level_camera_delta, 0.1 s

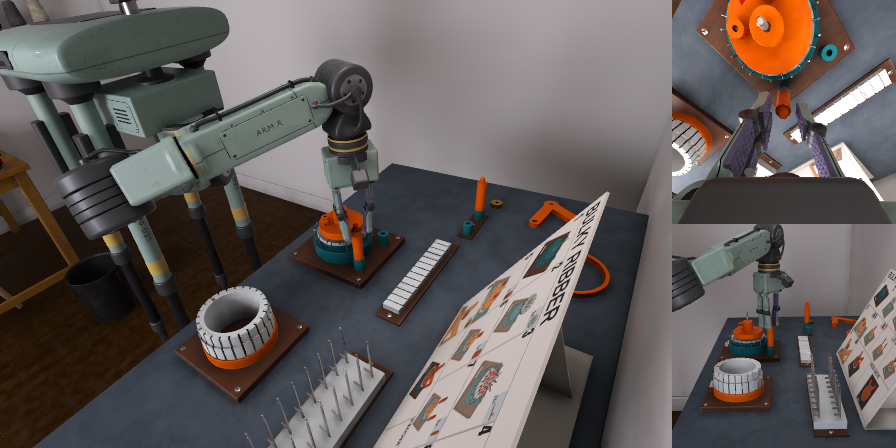R -9 398 591, -1 100 0, 98 1 18, 30. Base. Camera 516, -6 55 83, 99 11 0

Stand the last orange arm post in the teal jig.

R520469511500493500503 B500500500
